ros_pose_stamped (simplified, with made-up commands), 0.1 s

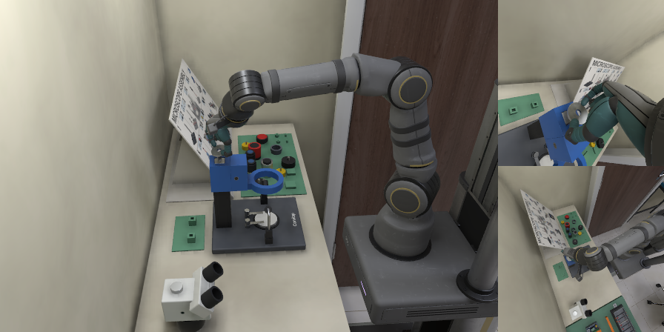R 496 -82 1060, 0 0 -100, 49 -87 0, 19, tips 14 17 91, 14 59 92, 5 38 53. Base. Camera 468 766 1597, -4 -82 -57, -100 6 -2
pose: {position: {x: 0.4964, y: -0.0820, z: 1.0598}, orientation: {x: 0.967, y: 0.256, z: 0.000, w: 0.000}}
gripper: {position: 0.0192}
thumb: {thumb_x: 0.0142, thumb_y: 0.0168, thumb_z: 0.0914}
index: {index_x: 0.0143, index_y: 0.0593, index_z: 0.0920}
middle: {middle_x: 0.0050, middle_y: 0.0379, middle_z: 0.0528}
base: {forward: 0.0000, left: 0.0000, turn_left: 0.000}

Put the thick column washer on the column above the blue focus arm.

pose: {position: {x: 0.4964, y: -0.0822, z: 1.0599}, orientation: {x: 0.967, y: 0.256, z: 0.014, w: -0.002}}
gripper: {position: 0.0039}
thumb: {thumb_x: 0.0141, thumb_y: 0.0245, thumb_z: 0.0888}
index: {index_x: 0.0156, index_y: 0.0505, index_z: 0.0882}
middle: {middle_x: 0.0050, middle_y: 0.0379, middle_z: 0.0527}
